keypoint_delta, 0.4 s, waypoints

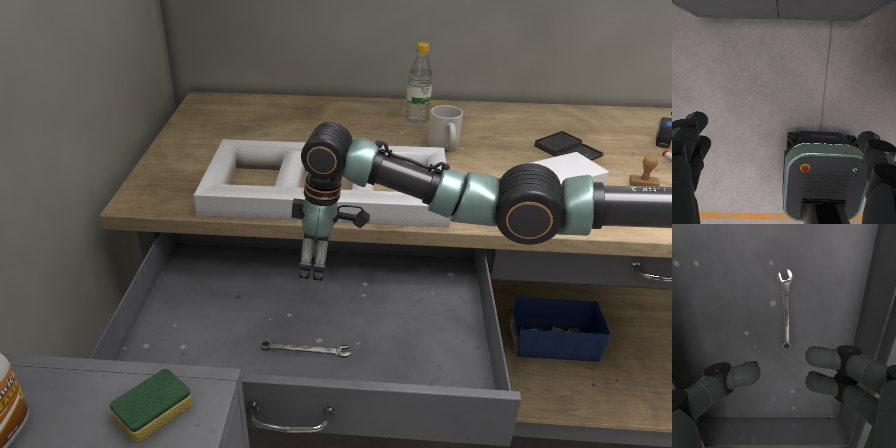R -40 681 877, -12 99 3, -7 2 -100, 35, tips 0 -27 130, 12 24 131, -12 25 131. L 77 934 302, 0 100 0, 12 0 99, 126, tips 0 75 145, 12 -74 147, -12 -74 147. Camera 1618, 0 56 83, 100 0 0

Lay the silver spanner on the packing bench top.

R500500500500501495500500504t500502500i500499500m500499500 L500500500500500500500500500
